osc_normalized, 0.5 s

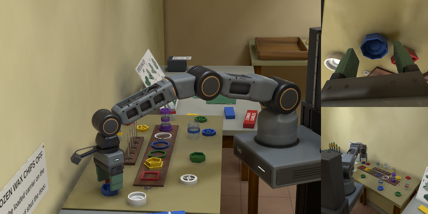R 685 103 40, 0 0 -100, 31 -95 0, 70. Base. Camera 955 1569 758, -27 -91 -31, -95 30 -3

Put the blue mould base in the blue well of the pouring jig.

[0.002, -0.001, -0.112, 0.000, 0.000, 0.000, -0.50, 0.000, 0.000, 0.000]
